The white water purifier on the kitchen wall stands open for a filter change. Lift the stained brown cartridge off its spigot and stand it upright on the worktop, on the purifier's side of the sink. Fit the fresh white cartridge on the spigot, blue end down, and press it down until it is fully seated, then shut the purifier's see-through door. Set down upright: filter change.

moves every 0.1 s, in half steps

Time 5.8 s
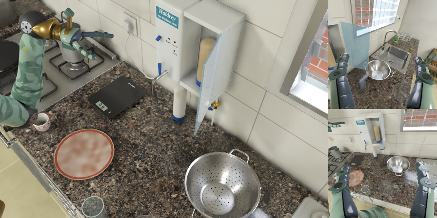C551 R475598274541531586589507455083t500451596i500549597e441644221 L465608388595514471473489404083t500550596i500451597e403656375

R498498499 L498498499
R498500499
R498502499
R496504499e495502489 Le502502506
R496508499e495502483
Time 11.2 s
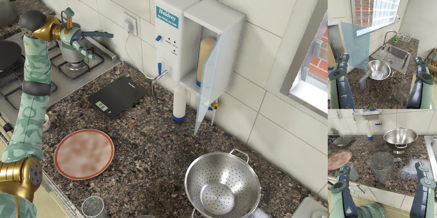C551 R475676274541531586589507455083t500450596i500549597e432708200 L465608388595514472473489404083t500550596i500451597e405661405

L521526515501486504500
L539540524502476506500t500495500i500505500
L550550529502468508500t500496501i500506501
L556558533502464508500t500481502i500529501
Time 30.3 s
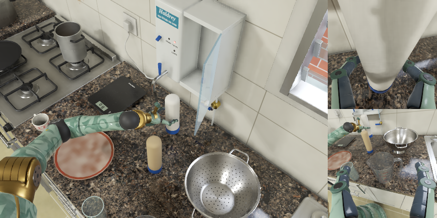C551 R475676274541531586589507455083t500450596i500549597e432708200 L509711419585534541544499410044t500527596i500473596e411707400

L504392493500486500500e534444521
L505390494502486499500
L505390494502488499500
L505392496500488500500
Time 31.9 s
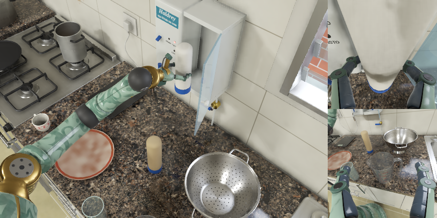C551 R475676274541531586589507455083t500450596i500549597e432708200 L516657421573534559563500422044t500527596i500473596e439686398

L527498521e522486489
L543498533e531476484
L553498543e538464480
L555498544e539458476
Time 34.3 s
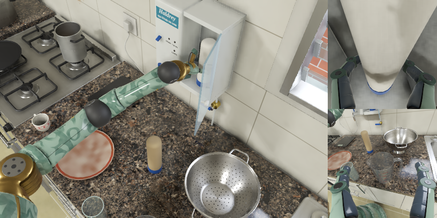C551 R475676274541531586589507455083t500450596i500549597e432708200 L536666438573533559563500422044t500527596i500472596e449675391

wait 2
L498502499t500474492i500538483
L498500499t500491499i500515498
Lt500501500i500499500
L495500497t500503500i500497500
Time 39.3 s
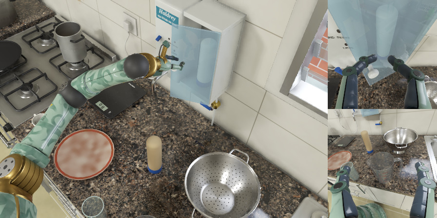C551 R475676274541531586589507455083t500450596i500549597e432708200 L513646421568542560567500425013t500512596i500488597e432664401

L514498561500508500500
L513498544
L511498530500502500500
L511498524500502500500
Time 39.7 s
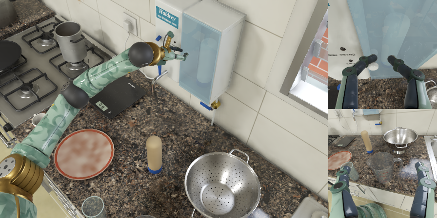C551 R475676274541531586589507455083t500450596i500549597e432708200 L516646429569543558564500423013t500512596i500488597e434663400

L510498520
L505498511
hold
Li500498501
hold
L498500499t500506500i500491501
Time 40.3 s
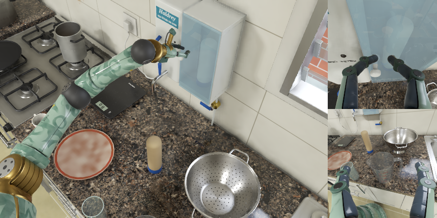C551 R475676274541531586589507455083t500450596i500549597e432708200 L517646432570543558564500423012t500512596i500489596e435663399

L490498486498502501500t500518500i500476500
L477496471497502503500t500527500i500462497
L460490451495500506500i500473499
L447488435492500509500i500487499
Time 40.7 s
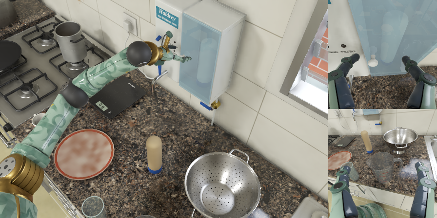C551 R475676274541531586589507455083t500450596i500549597e432708200 L515646428569545557563500423057t500532597i500464597e432663400

L443488429491500511500i500500501
L446490433493500511500i500503501
L457492446494500508500
L470494463495500506500
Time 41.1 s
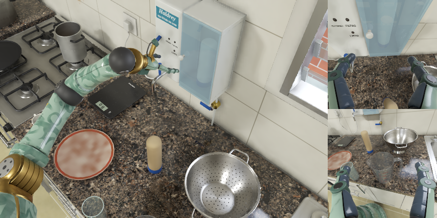C551 R475676274541531586589507455083t500450596i500549597e432708200 L504644414566552554563500423070t500540596i500459597e429663402

L484496482
hold
hold
L498498499
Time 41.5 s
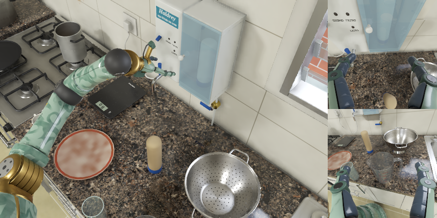C551 R475676274541531586589507455083t500450596i500549597e432708200 L501643410565554553563500423070t500540596i500459597e429662402

hold
hold
hold
hold
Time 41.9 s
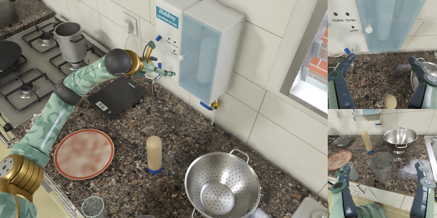C551 R475676274541531586589507455083t500450596i500549597e432708200 L501643410565554553563500423070t500540596i500459597e429662402

hold
hold
hold
hold
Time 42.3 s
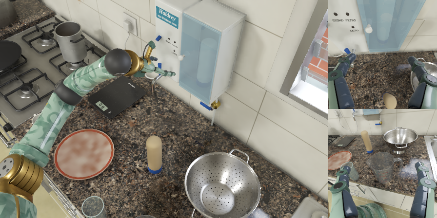C551 R475676274541531586589507455083t500450596i500549597e432708200 L501643410565554553563500423070t500540596i500459597e429662402

done
